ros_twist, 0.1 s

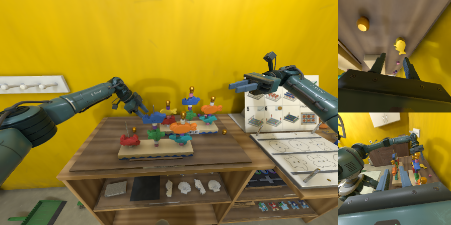R 510 -271 272, -14 98 -15, 99 15 0, 27. L 654 99 79, 14 -53 -84, 98 -5 19, 49. Base. Camera 119 -5 409, 86 -4 -52, -5 -100 0

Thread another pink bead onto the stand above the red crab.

right_twist: {linear: {x: 0.000, y: 0.000, z: 0.000}, angular: {x: 0.00, y: 0.00, z: 0.00}}
right_gripper: {position: 0.027}
left_twist: {linear: {x: 0.056, y: -0.016, z: -0.011}, angular: {x: 0.02, y: 0.41, z: 0.72}}
left_gripper: {position: 0.049}
cmd_vel: {linear: {x: 0.000, y: 0.000}, angular: {z: 0.00}}
